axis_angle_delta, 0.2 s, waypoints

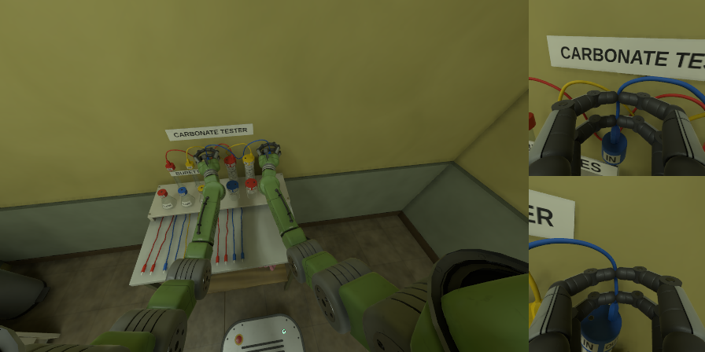R 819 -130 292, 99 -16 4, -17 -96 21, 0, tips 18 -9 131, 18 6 131, -18 5 131, -18 -9 131. L 815 180 291, 98 21 4, 21 -98 4, 0, tips 18 9 131, 18 -6 131, -18 -7 131, -18 7 131. Base. Camera 117 -11 829, 68 -9 -73, -13 -99 0

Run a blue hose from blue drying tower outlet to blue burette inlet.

right position: -0.8 0.2 0.1; rotation: 0.83 0.55 -0.03 0.4; gripper: 2.0; thumb: 0.0 -1.5 -0.1; index: 0.0 1.7 -0.1; middle: 0.0 1.7 -0.1; ring: 0.0 -1.4 -0.1
left position: -0.7 -0.1 0.1; rotation: 0.15 0.99 0.00 0.3; gripper: 2.1; thumb: 0.0 1.5 0.0; index: 0.0 -1.6 -0.2; middle: 0.0 -1.5 -0.2; ring: 0.0 1.5 -0.2
base: 0.0 0.0 0.0
